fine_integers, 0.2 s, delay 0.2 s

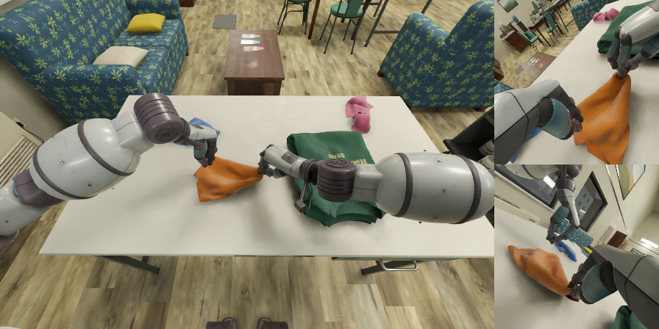R 559 -61 869, 30 28 -91, 68 61 41, 0, tips 20 49 154, 31 63 155, 6 62 153. L 574 136 895, -15 7 -99, -89 42 17, 0, tips 21 -52 153, 31 -65 155, 6 -63 154. Base. Head 0 55. Camera 191 0 1424, 57 0 -82, 0 -100 0
55950,-6069,86919,11925,26631,5812,0,2010,4902,15360,3146,6281,15501,642,6200,15341,57367,13628,89535,16221,-25725,-2206,0,2051,-5150,15260,3062,-6531,15455,563,-6331,15442,0,0,0,-8,9606

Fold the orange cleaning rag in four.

55967,-6078,86939,11931,26630,5812,0,2348,6741,14731,2931,4920,14943,664,5826,15151,57035,13481,89102,16945,-25584,-1616,0,2051,-4850,15260,3062,-6831,15456,563,-6731,15442,-12,-17,0,-7,9587
